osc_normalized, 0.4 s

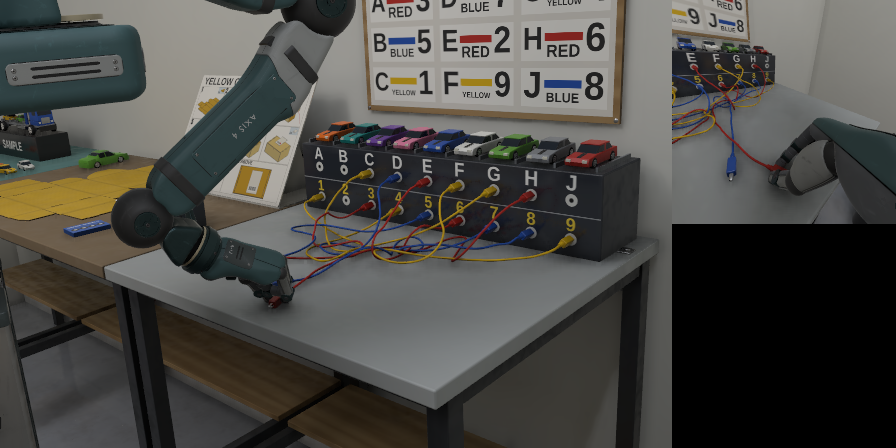R 303 24 14, 39 44 -81, 76 -65 1, 0, tips 16 37 125, 16 60 127, 7 43 71. Base. Camera -28 -909 407, 41 87 -28, 89 -44 -7

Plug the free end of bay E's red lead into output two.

[0.009, 0.006, 0.002, -0.374, 0.228, 0.431, 1.00, 0.000, 0.007, -0.001, 0.001, -0.006, -0.004, 0.000, 0.001, -0.018, 0.000, 0.000, 0.000]
